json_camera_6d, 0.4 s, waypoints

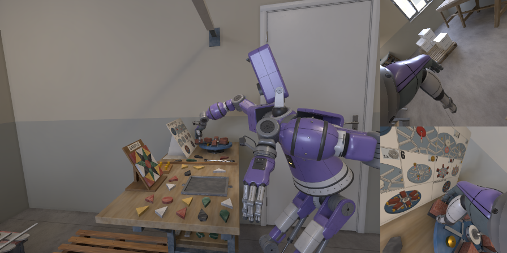R 67 113 1782, 5 99 15, -31 -12 94, 27, tips 16 24 124, 24 67 125, 7 67 125, -10 43 56. L 180 224 630, 5 99 15, 53 -15 83, 96, tips 15 12 123, 21 -106 124, 4 -106 125, -13 -107 122. Base. Camera 480, -5 -99 -15
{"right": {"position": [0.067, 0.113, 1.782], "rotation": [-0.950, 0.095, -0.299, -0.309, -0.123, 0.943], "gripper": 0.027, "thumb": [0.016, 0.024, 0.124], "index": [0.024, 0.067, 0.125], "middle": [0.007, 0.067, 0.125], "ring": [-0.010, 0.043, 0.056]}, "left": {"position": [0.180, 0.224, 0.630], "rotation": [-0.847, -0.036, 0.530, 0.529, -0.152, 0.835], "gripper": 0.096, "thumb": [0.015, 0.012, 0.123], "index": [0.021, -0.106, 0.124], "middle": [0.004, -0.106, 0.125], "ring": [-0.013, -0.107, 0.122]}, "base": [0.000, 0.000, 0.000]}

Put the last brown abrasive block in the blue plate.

{"right": {"position": [0.067, 0.121, 1.783], "rotation": [-0.949, 0.094, -0.300, -0.310, -0.126, 0.942], "gripper": 0.014, "thumb": [0.017, 0.046, 0.118], "index": [0.022, 0.056, 0.123], "middle": [0.006, 0.056, 0.121], "ring": [-0.010, 0.043, 0.056]}, "left": {"position": [0.180, 0.224, 0.629], "rotation": [-0.847, -0.036, 0.530, 0.529, -0.152, 0.835], "gripper": 0.096, "thumb": [0.015, 0.012, 0.123], "index": [0.021, -0.106, 0.124], "middle": [0.004, -0.106, 0.125], "ring": [-0.013, -0.107, 0.122]}, "base": [0.000, 0.000, 0.000]}
